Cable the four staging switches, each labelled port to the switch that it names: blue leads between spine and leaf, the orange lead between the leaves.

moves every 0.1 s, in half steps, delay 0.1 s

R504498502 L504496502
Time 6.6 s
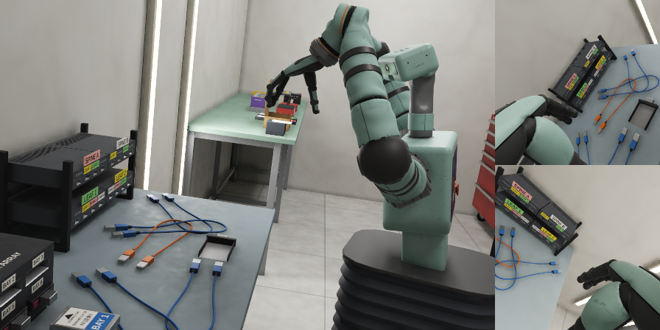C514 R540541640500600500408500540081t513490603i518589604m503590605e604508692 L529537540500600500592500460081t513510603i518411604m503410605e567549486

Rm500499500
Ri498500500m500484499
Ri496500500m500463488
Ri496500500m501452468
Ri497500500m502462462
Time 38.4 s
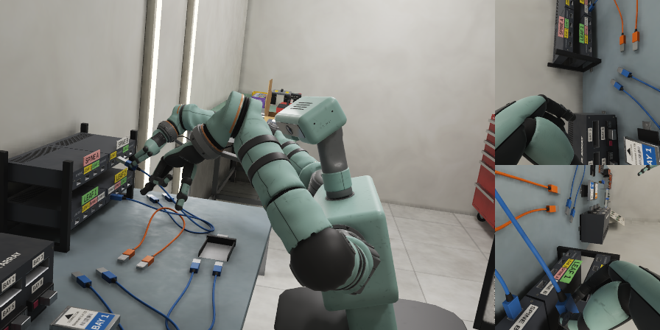C514 R432600623430571510485499401006t513526604i514552605m505538553e528580675 L470578483467587464573500432060t513510603i513412604m505463563e536577432

R500496500500500491500
R500496500499500493500
R502496501499500493500
R502494501500500491500
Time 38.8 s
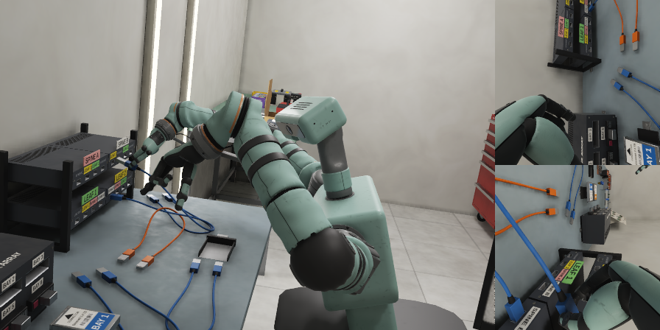C514 R432600623435575510485500401006t513526604i514552605m505538553e526580673 L470578483467587464573500432060t513510603i513412604m505463563e536577432

R500496500500500491500
R499496502500500491500
R502496501498500490500
R502496501498500490500t503517494
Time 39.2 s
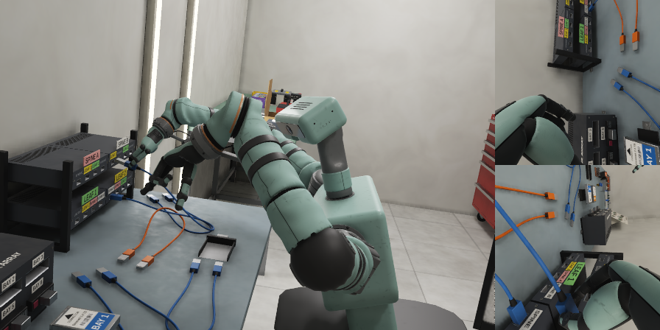C514 R432600623439579509485500401006t513526604i514552605m505538553e524579671 L470578483466587464573500432060t513510603i513412604m505463563e536577432

R499496502499500493500
R500496500499500493500
R500496500500500491500
R502496501500500491500
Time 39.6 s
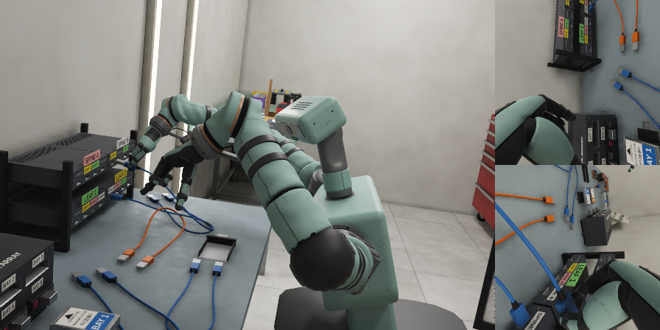C514 R431600623445583508485500401006t514526604i514552605m505538553e522579670 L470578483466587464573500432060t513510603i513412604m505463563e536577432

R502496501498502490500
R501498503499502493500
R502498501500500496500
hold
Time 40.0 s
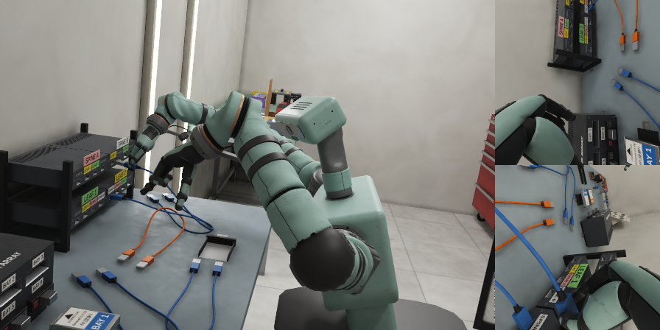C514 R431600623451587508485500401006t514526604i514552605m505538553e520578668 L470578483467587464573500432060t513510603i513412604m505463563e536577432

hold
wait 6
R500498500
R496498498
R492498499
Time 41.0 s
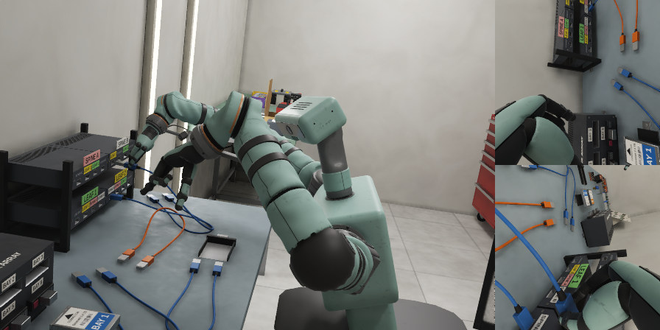C514 R431600623452588508485500401006t514526604i514552605m505538553e519578667 L470578483466587464573500432060t513510603i513412604m505463563e536577432

R490498502
R487496505
R484492506t501516495
R484492506
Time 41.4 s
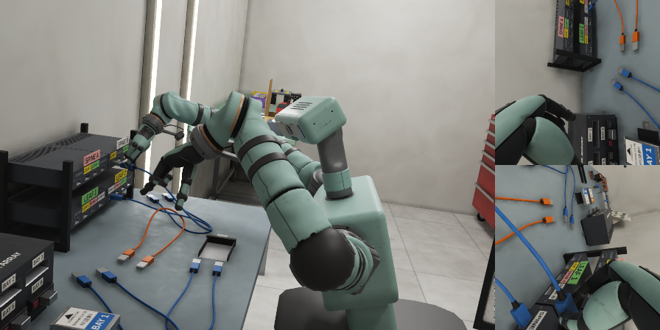C514 R428600623452588508485500401006t514526604i514552605m505538553e517579665 L470578483467587464573500432060t513510603i513412604m505463563e536577432

R484494506
R487496505
hold
hold
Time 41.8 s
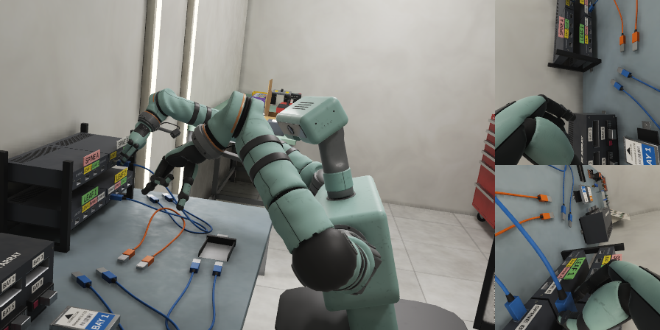C514 R425599624452588507485500401006t515526604i514552605m505538553e514579662 L470577483466587464573500432060t513510603i513412604m505463563e536577432

hold
hold
hold
hold
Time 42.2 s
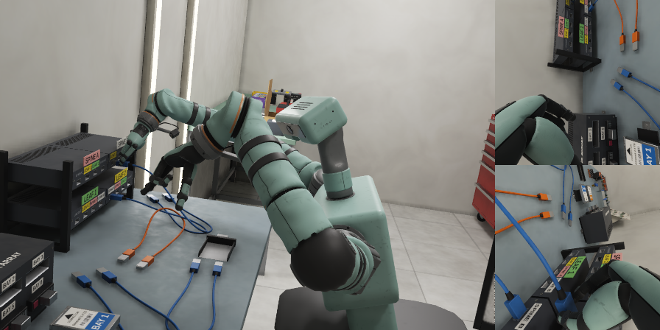C514 R425599624452588507485500401006t515526604i514552605m505538553e514579662 L470577483466587464573500432060t513510603i513412604m505463563e536577432

hold
R504498502t499511497i501488496
R506498502t500503499i500497499e500496500
R511500500t500499500i500501500e507492505
R518498499t501499500i501501500e509496510
R515496500t501498500i501501500
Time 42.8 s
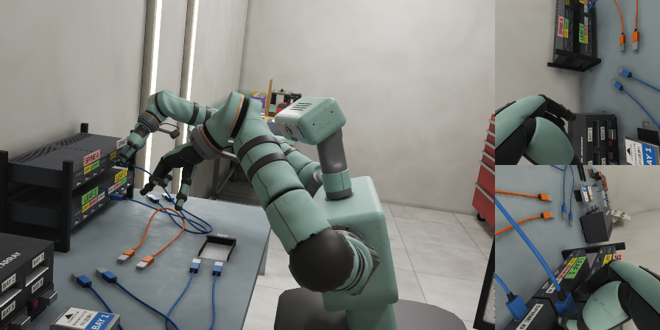C514 R425600624452588507485500401008t514525604i513553605m505538553e515578663 L469578483467587464573500432060t513510603i513412604m505463563e535577432

R511496500t501498500i501502500
Rt500496500i500504500
R502498501
Rm500499502
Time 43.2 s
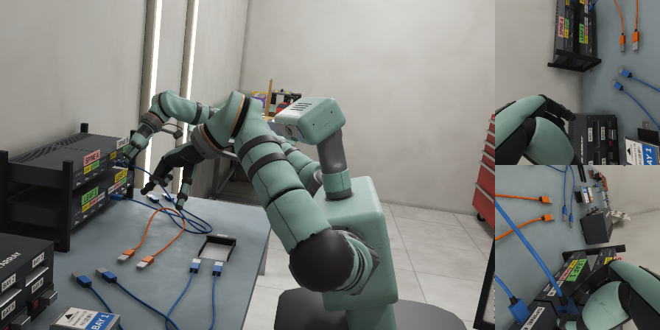C514 R427599624452587508485500401012t515523605i514556606m505538553e517578664 L470577483466587464573500432060t513510603i513412604m505463563e535577432

Rt499499500i499501500m500500505
Rm500500505
Rt498500500m500500505
Ri499500500m500500505
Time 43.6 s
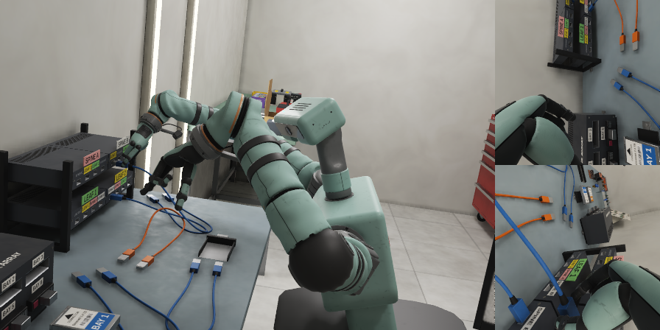C514 R427600624452588508485500401015t514520605i514558606m505537557e517578664 L470578483467587464573500432060t513510603i513412604m505463563e535577432

Rt499500500m500499503
R509500500501500507500t499504500i499496500m500500503
R528508497504500526500t500505500i500494500
R541512496505498535500t500505500i500494500
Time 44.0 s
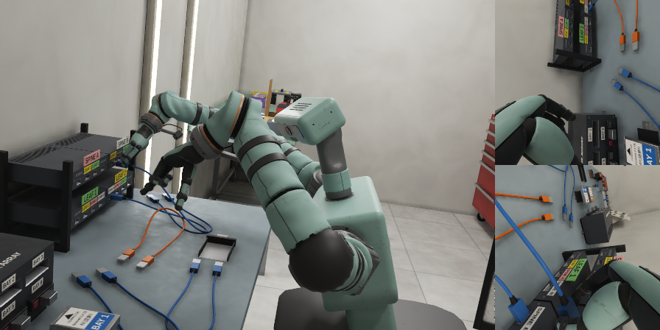C514 R427600624450587508485500401014t513521605i513558606m505536561e518578665 L469578483467587464573500432060t513510603i513412604m505463563e535577432

R529504498503498523500t500505500i501494500m500500501
Rt500504500i501494500
R500500500t500504500
R497500501t500502499i500496499
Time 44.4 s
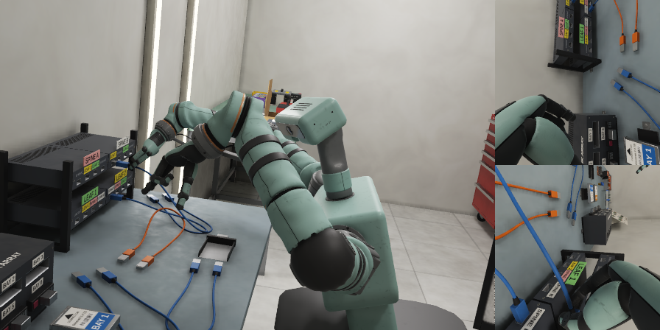C514 R432601623436577510485500401006t513526605i513552606m505537562e526580673 L470577484466587464573500432060t513510603i513412604m505463563e535577432

R499496502t500507498i501492497m500500498
R501496503t500502500i500499500m499500500
R497494501t500499500i500501500
R493494501t500501500i500498500
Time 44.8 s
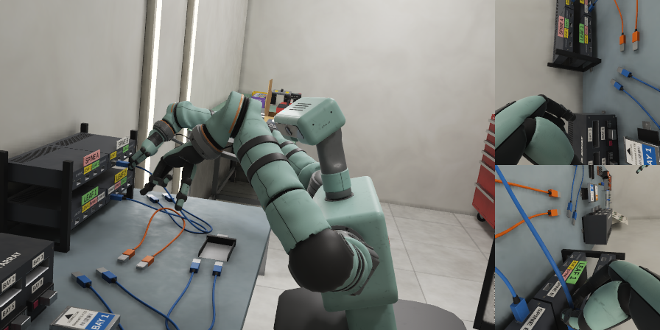C514 R431602624437577510485500401000t513531604i514547605m505537561e525580673 L470578483467587464573500432060t513510603i513412604m505463563e535577432

R488494502t500505499i501494498m501500497
R488496503t500505498m501500497
Rt500506498i500494498
R489500504m500500497
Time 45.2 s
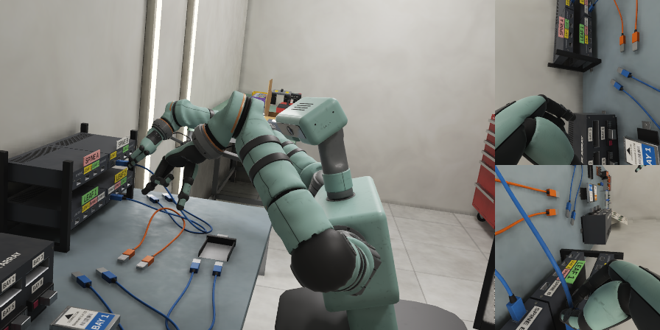C514 R430600623437577509486500401000t513530604i514546605m505537561e524580672 L470577483466587464573500432060t513510603i513412604m505463563e535577432

hold
Rm500500497
hold
Rm500500497
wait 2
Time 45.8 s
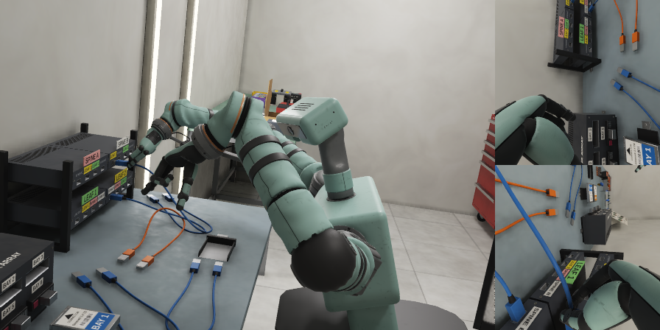C514 R430600623437577509486500401000t513529604i514545605m505537555e523580671 L470577483466587464573500432060t513510603i513412604m505463563e535577432

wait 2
R490502509
R488504508
R483504510
R478502510
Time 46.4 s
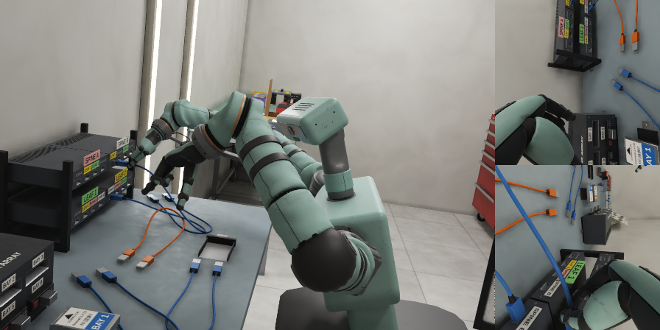C514 R430601623437577509486500401000t513529604i514545605m505537554e523580671 L470577483466587464573500432060t513510603i513412604m505463563e535577432

R478502510
R486500507
R488498508
hold
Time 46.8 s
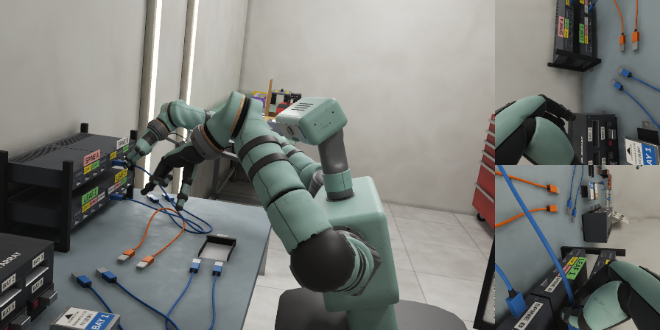C514 R427601624437577509486500401000t514531604i514544604m505537554e521581670 L470577483466587464573500432060t513510603i513412604m505463563e535577432

R496498505
R503498503
R507496503
R511496500
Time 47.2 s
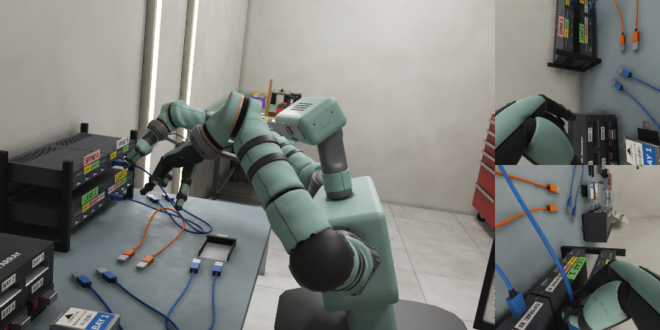C514 R428602624437577510485500401000t514532603i514544604m505537554e522581671 L469578483467587464573500432060t513510603i513412604m505463563e535577432

Rm500501500
Rt500501500i500497499
Ri500498500m500500501
Rt500501500
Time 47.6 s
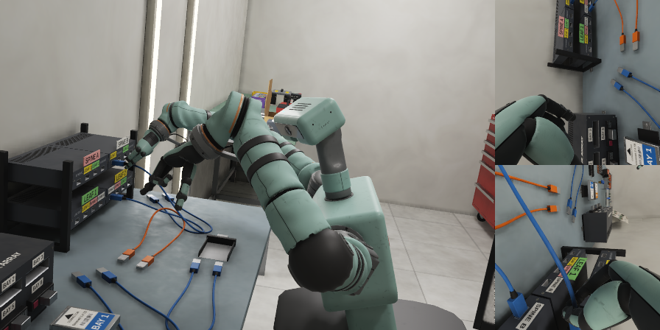C514 R428602624437577510485500401000t514533603i514544605m505537554e523581671 L470578483466587464573500432060t513510603i513412604m505463563e535577432

hold
Rm500500501
Ri500498499
Rt499500500i500499499m500500502
Rm500500502
Rm500500503
hold
Rt500499500i500499500m500500502
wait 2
Rm500500501
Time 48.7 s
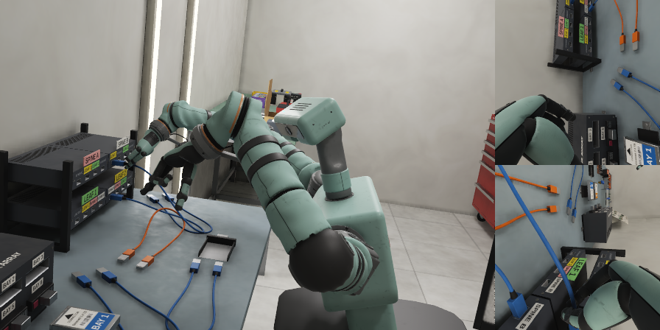C514 R428602624437577510485500401000t513531604i514545605m505537560e523581671 L470578483467587464573500432060t513510603i513412604m505463563e535577432

Ri500499500
hold
hold
hold
hold
hold
hold
Rm500500501
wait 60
Ri500500499 Lt500493502i500502501
R504492502t500496501i500504500 Lt500488501i500508501
R518472499t499488501i499514501m500500501 Lt500484501i500512501
R538450499500502500500t500483501i499520501 Li500512500
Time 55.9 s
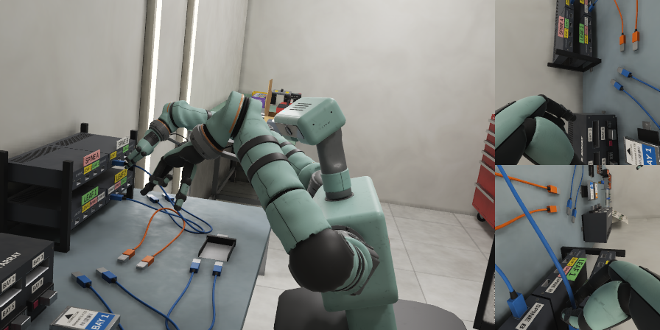C514 R429601624437577510485500401000t513531604i514545605m505537561e523580671 L470578483467587464573500432054t513505604i513415605m505463563e535577432

R554442506499516497500t500485500i499517500m500500501e536464511 Lt500490500i500511500
R565444515498528495500t500490500e550458515 Li500510500
R573454523498534495500 Lt500494500i500505500
R574466530499536493500 Li500504500
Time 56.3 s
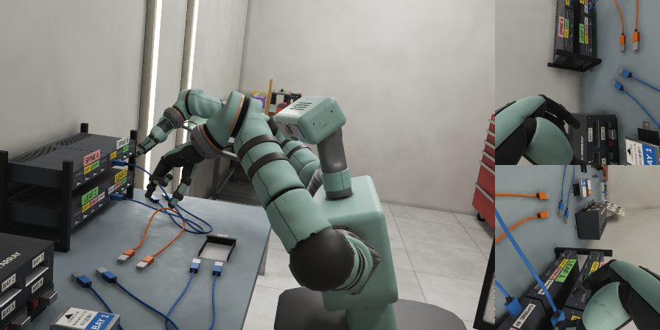C514 R439590625439578516474500403024t513515605i513565606m505537562e532573675 L470577483466587464573500432032t513492605i513430606m505463563e536577432

R573474538497534492500 Lt501486498i501513498m500500499
R574480541496534494500 Lt500500499i500502500
R578482542496536494500 Lt501490499i501510499
R578484542497536492500 Lt499505501i499494501
